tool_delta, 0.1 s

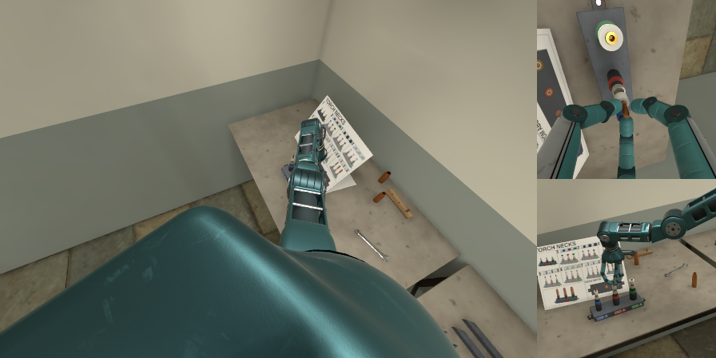R 157 711 499, -26 96 6, -94 -27 22, 15, tips 0 -16 152, 14 8 152, -14 8 152. Base. Camera 867, 0 85 53, 100 0 0

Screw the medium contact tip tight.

R499499500501516443499t500501499i500500500m500500500 B500500500
